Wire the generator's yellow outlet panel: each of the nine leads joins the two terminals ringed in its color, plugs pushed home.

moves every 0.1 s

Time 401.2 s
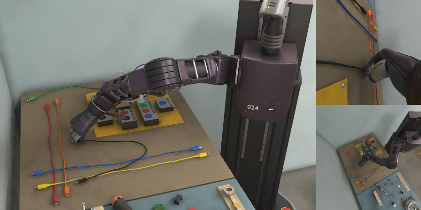C533 R430703514459587526444498417008t512526604i513557605m505536556r492534550l482534545e501628487

R501488501500500501500t500494501i499503501m500500506r500500505l500499505
R501481501501499502500i500501500r500500506l500499505e505487502
R502479500503498505500i500501500m500500505
R503483499505496509500e513505488
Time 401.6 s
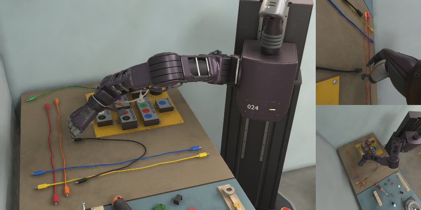C533 R430697514455585527446498416014t512521605i513558605m505536562r492534555l482533550e503624487

R504490498507494512500e515525478
R505494499508493515500e515531477
R505496499508493516500e513529481
R505496500508493516500e512525485
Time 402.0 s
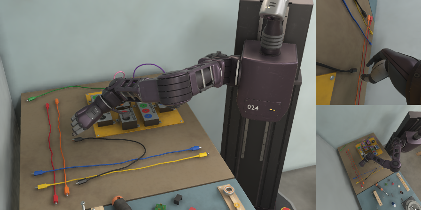C533 R430694513437571530454497411014t512521605i513559605m505536562r492534556l482533550e509634479

R504497500507495513500
R503498500505496510500
hold
R501499500501499502500
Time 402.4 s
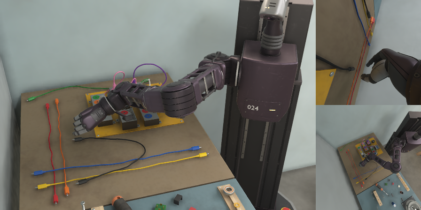C533 R431693513428562531459497409014t512521605i513559605m505536562r492534556l482533550e511641476

hold
hold
R501504502
R501510504500499501500
R500518506500498501500
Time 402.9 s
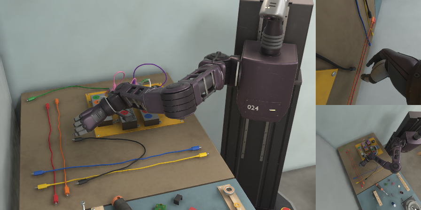C533 R431695514428562531459497409014t512521605i513559605m505536562r492534556l482533550e511643476

R500523506500497501500e487518505
R500522505
R500516503
R501510501
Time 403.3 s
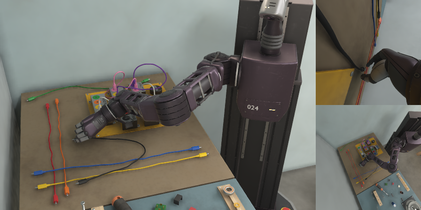C533 R430702515426561529461497408014t512521605i513559605m505536562r492534556l482533550e507649477

R501506500
hold
hold
hold
R501501501t502506500i500495500
